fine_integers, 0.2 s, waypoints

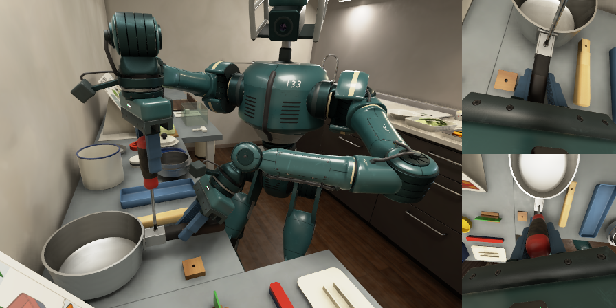R 556 -75 1077, -1 0 -100, -40 -92 0, 29. L 517 -38 909, 49 -46 -74, -68 -73 1, 27. Base. Camera 859 244 1280, -82 -41 -40, -47 88 3
55586,-7465,107702,30722,-6439,-109,2914,51678,-3798,90861,25178,-9859,9687,2723,0,0,0

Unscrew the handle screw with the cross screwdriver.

55586,-7465,107502,31070,-4351,-61,122,51731,-3812,90828,25163,-9860,9710,0,-36,33,3
